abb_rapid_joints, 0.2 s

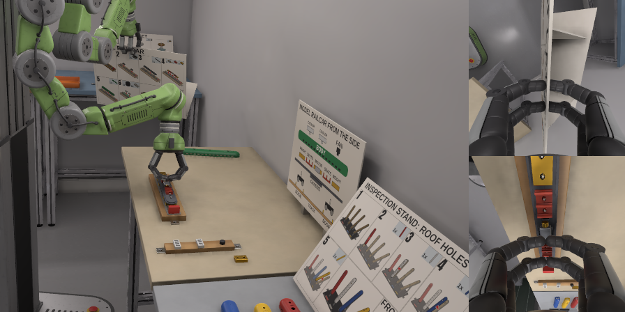R joints -26 -6 22 91 107 143 129, 427 -107 65, 6 -28 -96, 97 25 -1, 0, tips 18 -9 131, 18 6 131, -18 6 131, -18 -9 131. L joints 78 -22 88 68 116 153 -64, 175 623 328, 8 33 -94, 21 92 34, 0, tips 19 6 130, 18 -8 129, -18 -9 129, -18 6 130. Torso joints 832. Base. Camera 568 -1585 681, 3 94 -33, 100 0 9
T_ROB_R: MoveAbsJ [-25.6,-6.0,22.4,90.9,106.6,143.1,129.0], vmax, fine, tool0;
T_ROB_R: g_MoveTo 0.0;
T_ROB_R: Set_thumb [18.4,-9.0,130.8];
T_ROB_R: Set_index [18.4,6.1,130.9];
T_ROB_R: Set_middle [-18.4,5.9,130.7];
T_ROB_R: Set_ring [-18.4,-8.7,130.9];
T_ROB_L: MoveAbsJ [77.7,-21.9,88.4,67.9,116.4,152.5,-64.5], vmax, fine, tool0;
T_ROB_L: g_MoveTo 0.0;
T_ROB_L: Set_thumb [19.3,5.7,130.0];
T_ROB_L: Set_index [18.4,-8.5,129.5];
T_ROB_L: Set_middle [-18.4,-8.5,129.1];
T_ROB_L: Set_ring [-18.4,6.1,129.6];
Set_torso [831.7];
Set_base [0.0,0.0,0.0];

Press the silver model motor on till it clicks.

T_ROB_R: MoveAbsJ [-25.4,-5.9,22.3,91.0,106.9,143.0,129.0], vmax, fine, tool0;
T_ROB_R: Set_thumb [18.4,-6.2,130.7];
T_ROB_R: Set_index [18.4,4.4,130.8];
T_ROB_R: Set_middle [-18.4,4.1,130.5];
T_ROB_R: Set_ring [-18.4,-5.2,130.8];
T_ROB_L: MoveAbsJ [77.8,-22.1,88.3,68.6,116.7,152.4,-64.3], vmax, fine, tool0;
T_ROB_L: Set_thumb [18.5,-12.2,114.5];
T_ROB_L: Set_index [18.4,18.7,107.4];
T_ROB_L: Set_middle [-19.4,17.5,109.1];
T_ROB_L: Set_ring [-18.4,-21.9,99.5];
Set_base [-0.1,0.0,0.0];
